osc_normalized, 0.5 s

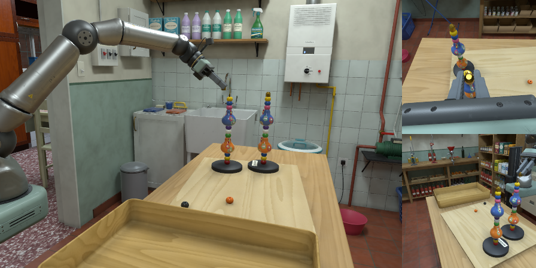R 565 -518 340, 11 -75 -65, -99 -14 0, 17. Camera -515 -803 406, 92 32 -22, 33 -94 2

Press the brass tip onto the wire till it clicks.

[0.047, -0.120, 0.140, -0.006, 0.003, 0.033, 0.99]
